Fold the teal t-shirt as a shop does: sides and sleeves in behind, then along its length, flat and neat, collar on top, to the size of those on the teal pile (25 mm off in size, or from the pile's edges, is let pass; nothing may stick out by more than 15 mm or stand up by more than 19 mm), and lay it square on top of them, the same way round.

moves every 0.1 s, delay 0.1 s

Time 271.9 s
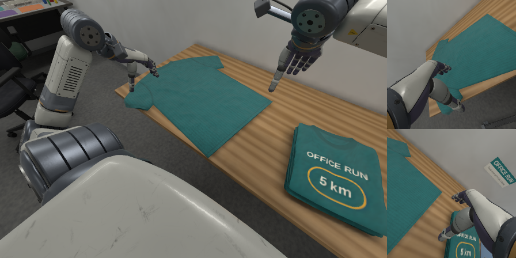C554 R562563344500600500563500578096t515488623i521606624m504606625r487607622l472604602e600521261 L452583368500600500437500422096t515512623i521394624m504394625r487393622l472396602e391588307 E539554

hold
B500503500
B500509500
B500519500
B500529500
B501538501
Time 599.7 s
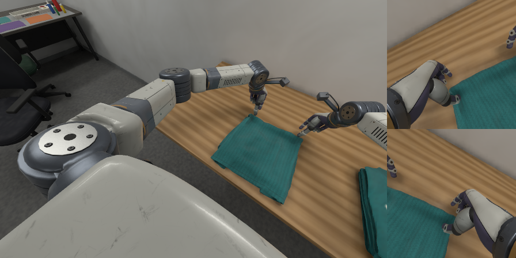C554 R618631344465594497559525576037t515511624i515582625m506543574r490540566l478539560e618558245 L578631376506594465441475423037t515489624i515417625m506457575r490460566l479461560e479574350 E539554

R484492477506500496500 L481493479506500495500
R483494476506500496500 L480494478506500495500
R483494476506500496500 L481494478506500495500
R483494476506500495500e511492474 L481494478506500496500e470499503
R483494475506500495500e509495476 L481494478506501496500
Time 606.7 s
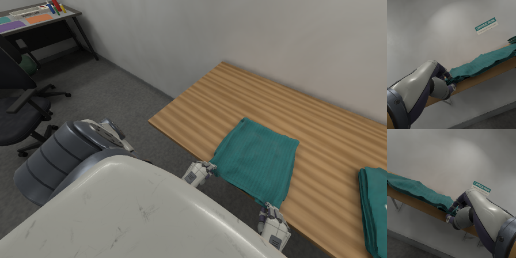C554 R564650271528557577536419547000t516537623i516560625m506543573r490540565l478539559e609604193 L519650306568557546464581453000t516456620i516440624m506457567r490460559l479460554e421607322 E539554

R499500499508500494500t500503501i500501500 L498501498507501494500t503476488i506532484m500499498r500499498
R499499498506500495500t500505500e493506493 L498500498506501496500t503474486i506533482l500499499
R499499499505500496500t500506500 L499500499505500496500t503473485i507534481m500499499l500499499
R499499499504500497500t500506500 L499499499504500497500m500499499r499499499
R500498499504500497500t500505500 L500499500503500497500
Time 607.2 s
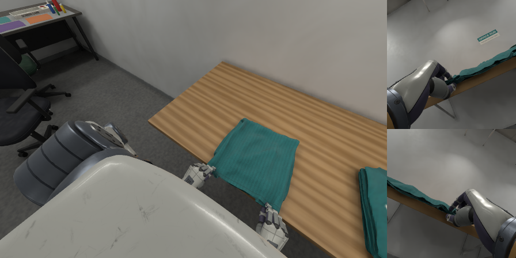C554 R564649270533542584527410535000t515540625i515563625m506543575r490540566l478539560e605609190 L519649305574542552473590466000t516457621i516441624m506456563r490458557l478458551e423610320 E539554

R500499499503500498500t500506500 L500499500503500498500r499499499
Lt504472485
Rt501507497i501492498m500500499
Rt503523490i504476492m500500497r500500498l501500498 Lr500499500
Rt504534482i506466484r500500497
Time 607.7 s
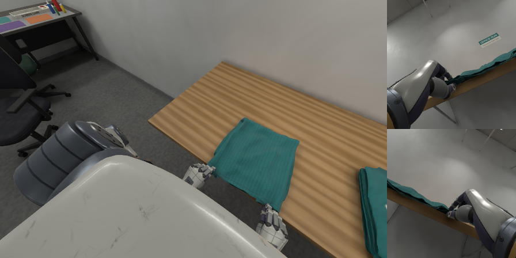C554 R564649270534539586525408532000t515545625i516561625m506544574r490540566l478539560e604609190 L519649305575539554475592469000t516456621i516441625m506455563r489457556l478458551e423611319 E539554

Rt503527487i505475489m500500497l501501497 Li507535481
Rt502524490i504478491m500500497r500500497
Rt502525489i504477490m500500497r500500497l501500498
Rm500500497r500500497l500500498 Lt503471484i507535480
Rt503524489i497478490m500500497r500500497l500500498
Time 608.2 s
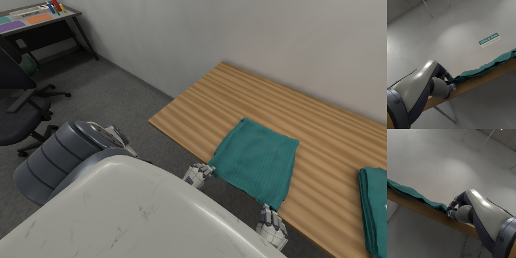C554 R564649270534539586525408532000t513552623i523553624m506544569r490540561l479540556e604609190 L519649305575539554475592468000t516457621i516442625m506455563r490457556l478458551e423611319 E539554

Rt505510496i497495498m500500497l500500498
Rt504510496i498497499m500500497r500501497l500501498
Rt507515493i500492496m500500497l500501498
Rt507510496i500497499m500500498l500501498
Rr499501498l500501498
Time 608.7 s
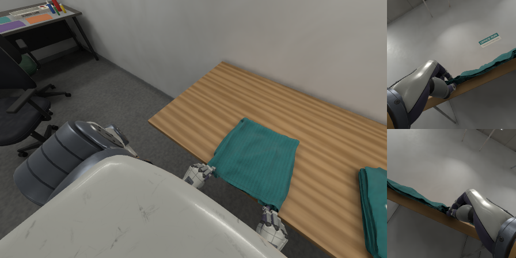C554 R564649270534539586525408532000t511556621i520544620m506548567r490541558l479541552e604609190 L519649305575539554475592468000t516457622i516442625m506455563r490457556l478458551e423611319 E539554

hold
Rr500501499
Rr500502500
hold
Rt508508497i500497499m501498500
R500500499501500499500t507497501i499504501m501499500r500499502l501499502e498501497
R500499499502500498500t506483503i497514504m500497504r500497505l501498505e496502494
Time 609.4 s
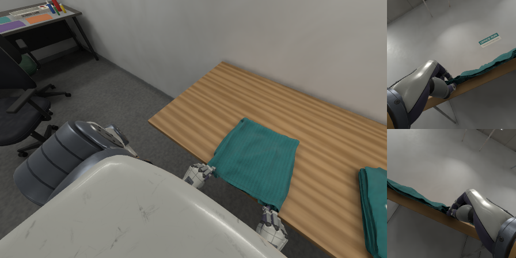C554 R564649270534538586524408531000t509555621i519545621m506548567r490543557l478542551e604609190 L519649305575539554475592468000t516457622i516442625m506455563r490457556l478458551e423611319 E539554

R500499498503500497500t506479503i497519504m500496507r500498508e495503492
R500500498503500498500t506479504i497519505r500499507l500499504
R500500498503500498500t506479505
R500499500501500499500t504485502i498511502m500499501r500500502l500500502
R501497501498500502500t501488500i499509500r500500501l500500502
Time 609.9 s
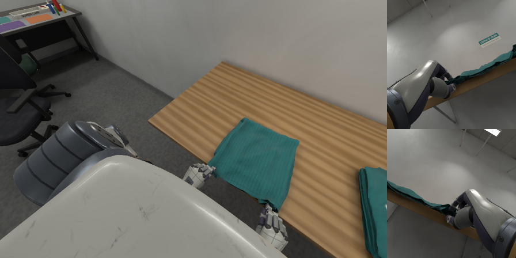C554 R564648269535533587521406527008t514531624i516564625m506544574r490540565l478540557e603610188 L519649305575539554475592468000t516457622i516442625m506455563r490457556l478458551e423611319 E539554

R502495502495500504500t501492500
R502494503493500505500i500504500
R503494504492500506500t501494500i500506500l501500501
R504496505490500508500t500495500
R504497505488500509500
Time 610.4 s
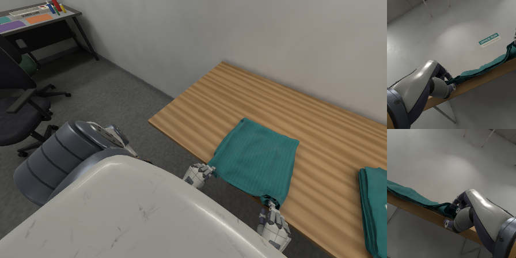C554 R565646270532545583528411537022t515521624i515573625m506544574r490540566l479539559e605608186 L519649305575539554475592468000t516457622i516442625m506455563r490457556l478458551e423611319 E539554

R504498505487500510500
R504498505487500510500
R505498506487500511500
R504499505488500510500t500504500i500496500
R503502503489500509500
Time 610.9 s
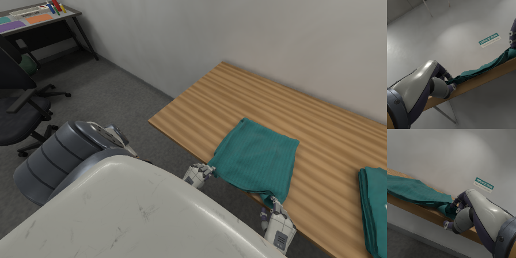C554 R567646273521569569544430556025t515519624i515575625m506544574r490540566l479539559e610601183 L519649305575539554475592468000t516457622i516442625m506455563r490457556l478458551e423611319 E539554

R501504502490500507500i500496500
R501505501491499507500t500506499i500496499e506492503
R501505502492500507500t500501500i500499500
R502505502491500507500t500505499i500495499
R501505501492500506500t500498501i500500501
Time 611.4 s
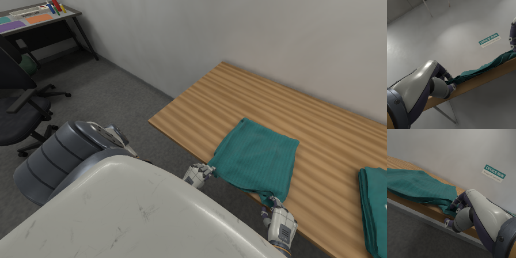C554 R567649273512581558552445566017t515525624i515570625m506543574r490540566l479539559e613597184 L519649305575539554475592468000t516457622i516442625m506455563r490457556l478458551e423611319 E539554

Rt500504500i500496500
R499502499500500500500t500500501i500500501
R498502498504500496500t500507499i500493499
R497503496508500493500t500501500i500497500
R496503495511500492500t500502500i500494500
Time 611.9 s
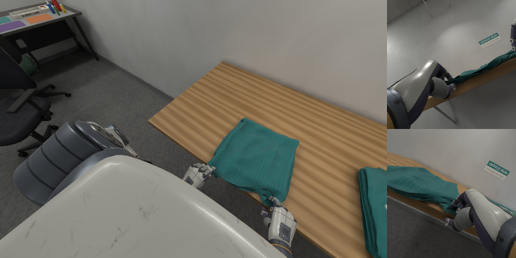C554 R566650272513580559550443565011t515529624i515567625m506543574r490540566l479539559e612598183 L519649305575539554475592468000t516457622i516442625m506455563r490457556l478458551e423611319 E539554

R496502495512500491500t501508498i501492498m500500499r500500499l500500499
R496501495512500490500t500501500i500498500m500500501r500500501l500499500
R496502495513500490500t500502500i500496500m500500501r500500501e491512504
R496502495514500490500t499500501i499499501l500500501e491513506
R497502496514500490500i500496500
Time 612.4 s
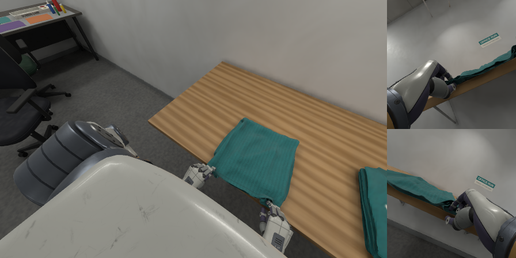C554 R565650271525562574539423551005t515532624i516562625m506543574r490540567l479539559e608604184 L519649305575539554475592468000t516457622i516442625m506455563r490457556l478458551e423611319 E539554

R497501497513500490500t500503500i500495500
R498500498511500491500t500504500r500500499
R498500498508500494500i500495500
R499499499506500496500t500503500i501495500
R499498499505500496500t500504500i501495500
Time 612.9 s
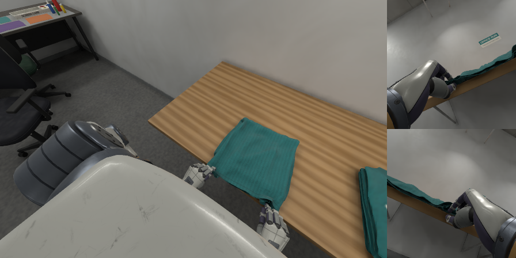C554 R564649270532544584528411536000t515537624i516555626m506543575r490540566l479539560e604608186 L519649305575539554475592468000t516457622i516442625m506455563r490457556l478458551e423611319 E539554

R500498499504500496500i501495499
R500499499503500497500t500504500i501495499
R499500500502500498500t500504500i501496499
R500500500t500505500i500496499
Rt500506500i500496499
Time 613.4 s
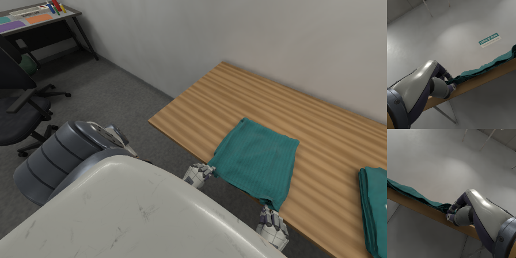C554 R564649270534539586524408532000t515540625i517552626m506543575r490540566l479539560e603609186 L519649305575539554475592468000t516457622i516442625m506455563r490457556l478458551e423611319 E539554

Rt500507500
Rt500508499
Rt502519492i503482493m500500498r500500499l500500499
Rt504535483i507467482m500500497r500500497l500500497
Rt506542476i509460474m500500497l501500497
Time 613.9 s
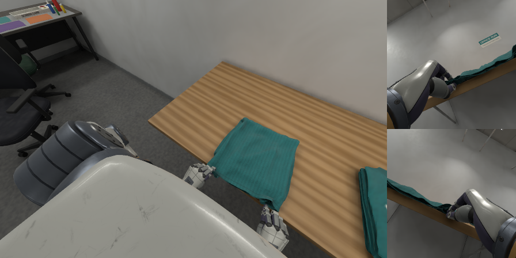C554 R564649269534539586524408532000t514542626i518551626m506544573r490540565l479539559e603609186 L519649305575539554475592468000t516457622i516442625m506455563r490457556l478458551e423611319 E539554

R500500500t505537482i506465479m500500497r500500497
Rt507531486i505471484m500500497l501500498
Rt510518493i503486492m500500499l500500499
R500499500t508491501i498514503m500499501r500500502l500500501
R499498499t506476502i496533505m500499504
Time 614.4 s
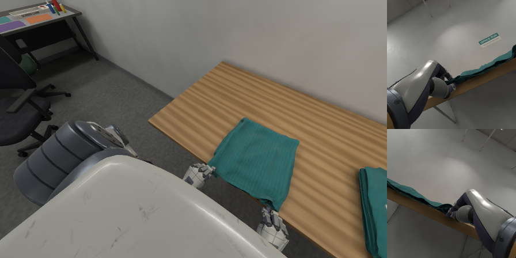C554 R564648269534539586524408532000t508551622i519539620m506545571r490540562l479539556e603609186 L519649305575539554475592468000t516457622i516442625m506455563r490457556l478458551e423611319 E539554

R499497499t505471503i496537505l500499502
R499498499r500500502l500500502
R500498499t504483501l500500502
R500498499
R500498499
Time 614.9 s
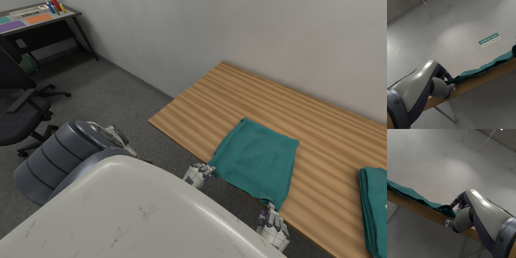C554 R564647269534539586524408532025t515520624i515575625m506544574r490540565l479539559e603609185 L519649305575539554475592468000t516457622i516442625m506455563r490457556l478458551e423611319 E539554

R499498499500500501500
R499497499
hold
R500498499
R500498499
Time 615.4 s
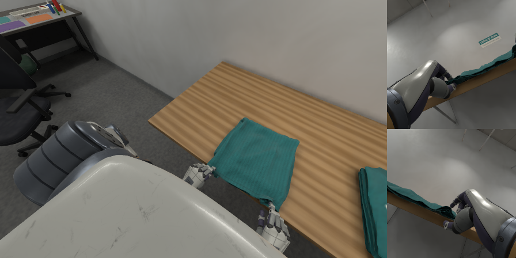C554 R564646269533539586525409532026t515519624i515576625m506544574r490540566l479539559e604608185 L519649305575539554475592468000t516457622i516442625m506455563r490457556l478458551e423611319 E539554

R500498499499500500500
R500498499
R500498499
R499498499
R499497499t500496500i500503500
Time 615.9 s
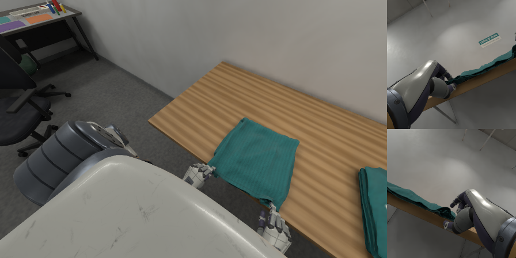C554 R563645268533540585525409533026t515519624i515576625m506544574r490540566l479539559e604608184 L519649305575539554475592468000t516457622i516442625m506455563r490457556l478458551e423611319 E539554

R501497501497500502500t500493500i500506500
R503497504494500505500t500494500
R504497506492500507500e508491500
R505497506491500507500e509490500
R505497506490500507500e509489499
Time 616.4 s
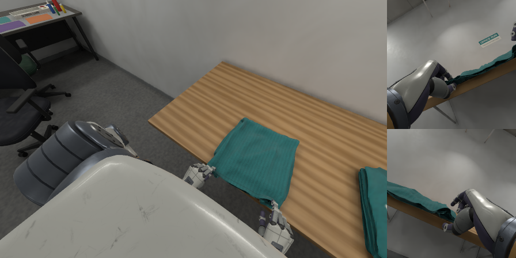C554 R565644270530551581532415541035t515512624i515581625m506544574r490540566l479539559e607605184 L519649305575539554475592468000t516457622i516442625m506455563r490457556l478458551e423611319 E539554

R505497505490500507500
R504496505491500507500
R504496506491500507500t500504500i500496500
R505499506490500508500t500507500i500494500m500500499
R505503506490500508500t500503500i500498500m500499500
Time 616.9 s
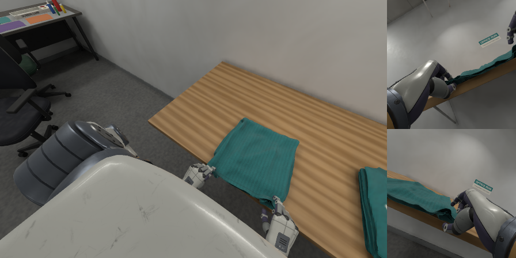C554 R567644272522567571542428555031t515515624i515578625m506544574r490540566l479539559e611600182 L519649305575539554475592468000t516457622i516442625m506455563r490457556l478458551e423611319 E539554

R505504505489500508500t500507500i500494500m500500499
R504505505489500509500t500502500i500497500m500500501
R503505504490500508500t500504500i500495500m500500499
R502506503492500506500t500499500i500500501m500500501e505494505
R501506501493500505500t500499500i500501500
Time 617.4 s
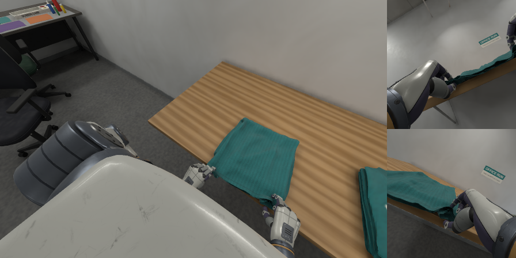C554 R568647274512580558551444566023t515520624i515573625m506543574r490540566l479539559e614596183 L519649305575539554475592468000t516457622i516442625m506455563r490457556l478458551e423611319 E539554

R501506501493500505500i500501500
R501506501493500506500
R501506501493500506500
hold
R500502500
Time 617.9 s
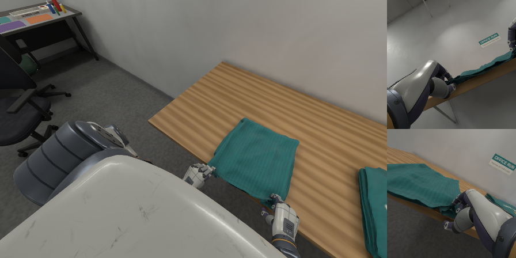C554 R568650274505587550555456571025t515519624i515575625m506544575r490540566l479539559e615594184 L519649305575539554475592468000t516457622i516442625m506455563r490457556l478458551e424611319 E539554

hold
Rt500502500i500497500
R499501499t500505499i500495499m500500499
R498501498502500498500t500502500i500497500m500500499
R497502497504500497500t500505499i500494499
R497502496506500496500t501514497i502484497m500500498r500501498l500500498
R497502496507500495500t500503501i500495500m500500501r500500501l500500501
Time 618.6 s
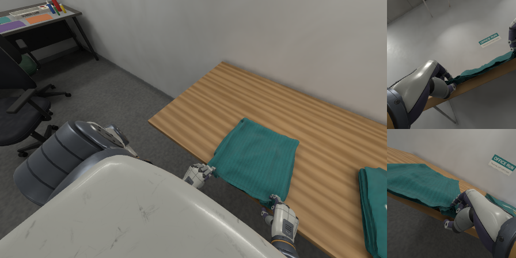C554 R568650273507585551554453570022t515522624i515574625m506544574r490540566l479539559e614595183 L519649305575539554475592468000t516457622i516442625m506455563r490457556l478458551e424611319 E539554

R497502495508500494500t500500501i500497500m500500501l500500501
R497502495508500493500t500501500i500495499m500500501r500500501l500500501e494509501
R497502496509500492500t500506498i500491498m500500498r500500498l500500498e494510502
R496502496510500492500t501507498i501491498m500500497e492511502
R496502496511500492500t499501501i499499501m500500501r500500501l501500500e491511501
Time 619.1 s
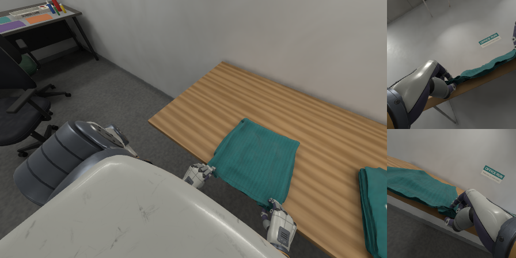C554 R566650272517575564547437561008t515531623i516565624m506543573r490540565l478539559e611600183 L519649305575539554475592468000t516457622i516442625m506455563r490457556l478458551e423611319 E539554

R496502496511500492500i499500501e491511502
R497502496511500492500t499499502i499499501e492511503
R498502497509500493500i500496500l500500501
R499502498507500494500t502515495i503483495m500500499r500500498l500500499
Rt503528489i505471488m500500497r500500497l500500497
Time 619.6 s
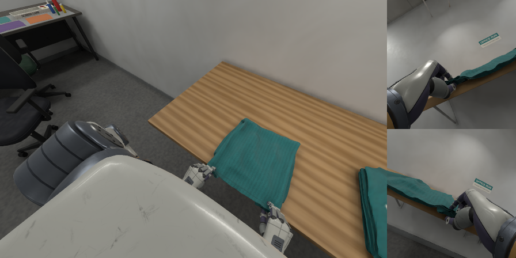C554 R565650270526560576538422549007t515532624i515565626m506543574r490540566l479539559e607604184 L519649305575539554475592468000t516457622i516442625m506455563r490457556l478458551e423611319 E539554

Rt503524490i505475489
R499502499500500500500t501511496i502483494m500500497r500500497l501500497
R500503500t501504499i501489497m500500497r500500497
Rt501504499m500500497l501501498
Rt501503499i501490497m500500497r499500497l500500498 L500500500
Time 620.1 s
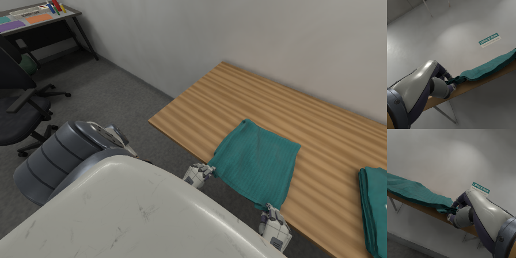C554 R565650270527557578536419546000t516542622i517559624m506543569r491540562l479539555e607605184 L519649305575539554475592468000t516457622i516442625m506455563r490457556l478458551e424611319 E539554

Rt500501500i500493498m500500497l500500498
Rt500499501i500496499m500500497r500500497l500500498
Rt501505498i502490497m500501498r500501499l500501499
R501501500t502514494i503482493r500502500
Rt502516494i503481493
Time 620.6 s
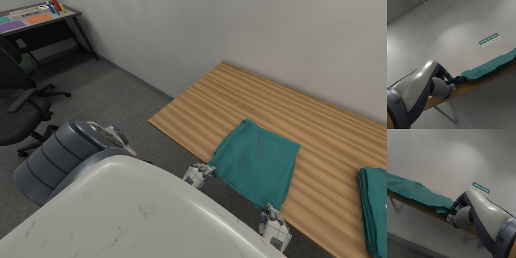C554 R565650270527557578536419546000t515541622i516559625m506544565r490540558l479540553e607605184 L519648305575539554475592468000t516457622i516442625m506455563r490457556l478458551e423611319 E539554

R501501500t502515494i503481492m500500501l500501501
R501500500t502515494i504480492
Rt502517493i504478491
R500500500t502518492i503477490
Rt500520491i499477489r500500499
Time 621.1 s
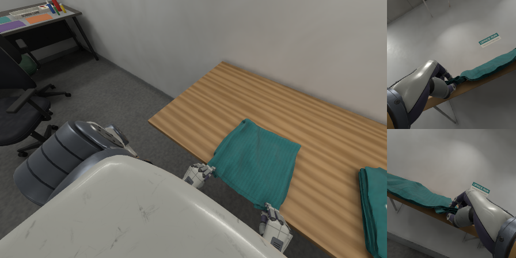C554 R565649270527557577537420547000t517542622i520557625m507544566r490542559l478541554e607605184 L518648305575539554475592468000t516457622i516442625m506455563r490457556l478458551e423611319 E539554

R500500500t502521490i503475488m500500499l500500499
R501499500t504522489i505474487
Rt504523489i505473487
Ri505474487m500500499r500501499
R500500500t502516494i503481492m500501498r500501498l500501498
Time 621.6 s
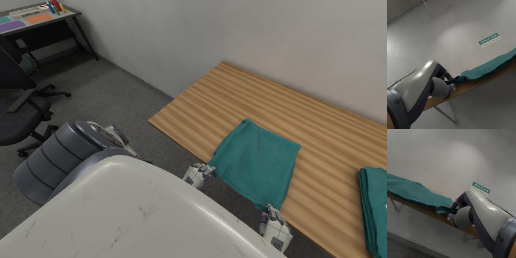C554 R565649270527558577537420547000t515542622i516557625m507544565r490542558l478541553e607604184 L518648305575539554475592468000t516457622i516442625m506455563r490457556l478458551e423611319 E539554

Rt502513496i502484494m500501498
Ri503484494
R500500500t502511496i502485495
R500496500502500499500t502506498i502490497l501500501 L501496501498500501500
R501490501503500497500t501503499i501493498m500499502r500500502l501499502 L502491502496500503500
R502486502504500496500t501505499i501492498m500499504r500499503l501499503 L503486504494500505500
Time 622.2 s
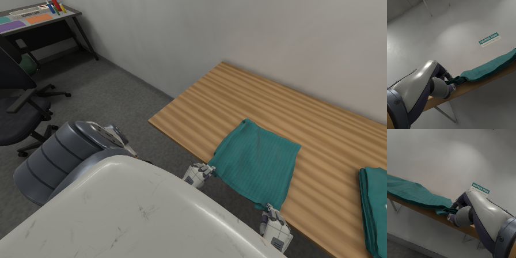C554 R565647270528556578535418545000t515541623i516557625m507545564r490542557l478542552e607604183 L519647305574541553474590466000t516457622i516442625m506455563r490457556l478458551e422610320 E539554

R503483504504500497500t501504499i501493498 L503484505493500506500
R504482505t501506498i501492497l500499502 L504482507492500506500
R505481507500500501500t502508497i502490496 L506481508492500506500e496486512
R507480510496500503500t502509497i502489496 L508480511492500506500
R510480513493500505500t502510497i502488496m500500499l500500499 L510480513492500507500
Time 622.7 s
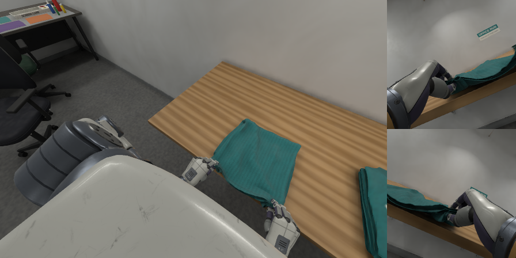C554 R568638273529554579535417544000t515541623i516557625m507544567r490541559l478540554e610601183 L521639309569556546465582455000t516457622i516442625m506455563r490457556l478458551e419603325 E539554

R512479515490500507500t502511496i502487495r499500499e514481502 L512479515491500507500
R513479516489500509500t502512496i502485495m500500498e515479504 L513478516491500507500
R514477518489500509500t502513495i503484494r500501498l500501499 L513477517490500507500
R514478517489500509500t502514495m500500498 L513477517490500508500
R514477517489500508500t502516494i503482493r500501498l501501498 L514477518490500508500
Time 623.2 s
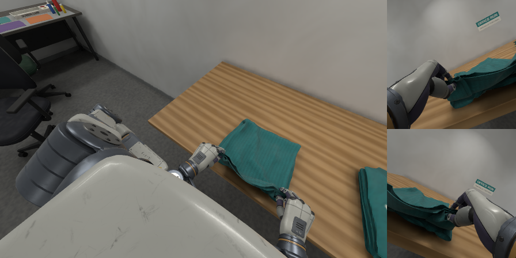C554 R574628281520571568545432558000t515541624i517556626m507544565r490542558l478541553e617591184 L527629316561571536455568442000t516457622i516442625m506455563r490457556l478458551e419596332 E539554

R514477517489500508500i502482492m500501498 L514477518490500508500
R514478519489500508500 L514478519489500508500
R514478519489500509500l500500499 L514478519489500509500t504470484e513480520
R515479519489500509500r500501499 L515479519489500509500
R515480518489500509500e513474514 L515480519489500509500i507535480
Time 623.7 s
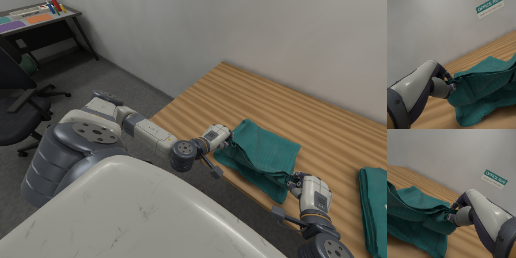C554 R580617290508584553553451569000t514541624i516556625m507545563r490543556l478541551e623581189 L534618325550584522446550432000t516457622i516442625m506455563r490457556l478458551e425587341 E539554

R515483518490500508500t502517493e511475515 L515482519489500508500
R514484518490500508500 L514483519489499508500t504470483
R514485518490500508500 L514485518489499508500
R514486518490500508500 L514486518490500508500
R514488517490500507500 L514488517491500508500
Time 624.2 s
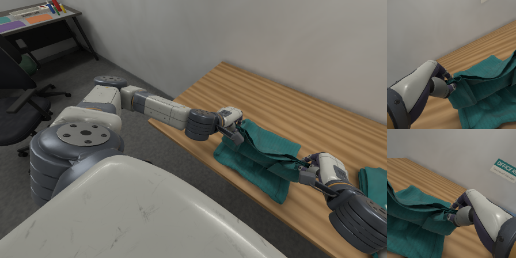C554 R587610298496593538559472576000t514541624i516556625m507545563r490543556l478541551e628570196 L541610334538592506441529424000t516457622i516442625m506455563r490457556l478458551e432578348 E539554

R513488517491500507500 L513488517491500507500
R512489515492500506500 L512490516491500506500
R511491514492500506500 L511491514492500506500
R509493512493500505500 L510493512493500506500
R508494511494500505500 L509493511494500505500e511490506
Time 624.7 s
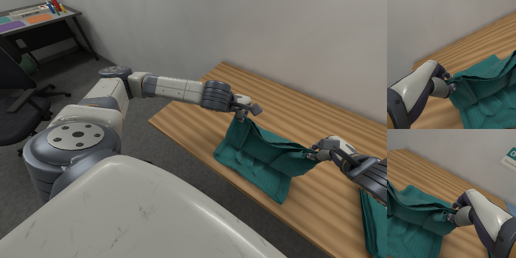C554 R592605305486596524561489579000t514541624i516556625m507545563r490543556l478541551e629564203 L546605341527596492439511421000t516457622i516442625m506455563r490457556l478458551e439573352 E539554

R506496507 L506496507
L502498503
hold
hold
hold
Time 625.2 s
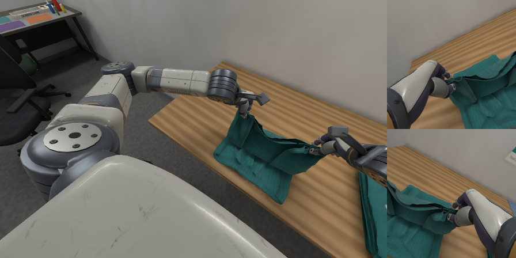C554 R594604307484596521561493579000t514541624i516556625m507545563r490543556l478541551e629563205 L548604343525596490439507421000t516457622i516442625m506455563r490457556l478458551e441571353 E539554

hold
hold
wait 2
R502494503499500501500 L502494502499500501500
R504487506498500501500e501490507 L504487505498500501500
R506482509498500502500e501487509 L507482508498500502500
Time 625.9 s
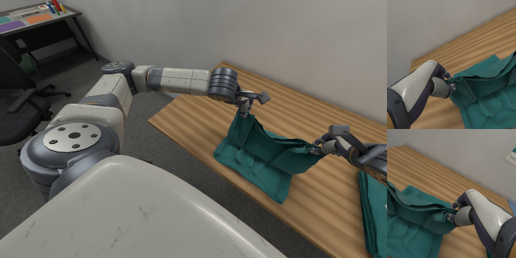C554 R594602308483596520561494579000t514541624i516556625m507545563r490543556l478541551e629561206 L548602344524596488439506421000t516457622i516442625m506455563r490457556l478458551e442570353 E539554

R507482509497500502500 L507482510497500502500
R509482511497500502500 L509482511497500502500
R510482513498500502500 L510483513
R512486515 L512487515499500501500
R513491516499500501500 L513491517499500501500
